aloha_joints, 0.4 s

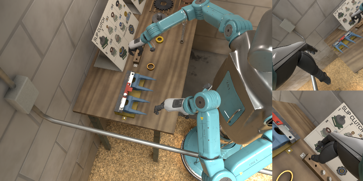R joints 19 68 -30 95 44 -51 42, 471 -482 965, 0 0 -100, 96 -28 0, 11, tips 15 28 124, 15 66 125, 7 43 74. L joints 82 25 -50 122 64 -108 55, 407 60 1263, 0 0 -100, -90 43 0, 96, tips 15 12 123, 21 -106 124, 4 -107 125. Torso joints 429. Base. Camera 584 468 2256, -5 -48 -88, -98 18 -5
[1.429, 0.428, -0.876, 2.127, 1.114, -1.877, 0.952, 1.00, 0.015, 0.012, 0.123, 0.021, -0.106, 0.124, 0.004, -0.107, 0.125, 0.337, 1.187, -0.518, 1.659, 0.760, -0.888, 0.741, 0.12, 0.015, 0.028, 0.124, 0.015, 0.066, 0.125, 0.007, 0.043, 0.074, 0.429, 0.000, 0.000, 0.000]

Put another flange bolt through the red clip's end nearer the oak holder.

[1.430, 0.427, -0.877, 2.126, 1.114, -1.877, 0.952, 1.00, 0.015, 0.012, 0.123, 0.021, -0.106, 0.124, 0.004, -0.107, 0.125, 0.235, 1.338, -0.530, 1.358, 1.548, -0.556, -0.214, 0.12, 0.015, 0.028, 0.125, 0.015, 0.065, 0.125, 0.007, 0.043, 0.074, 0.429, 0.000, 0.000, 0.000]
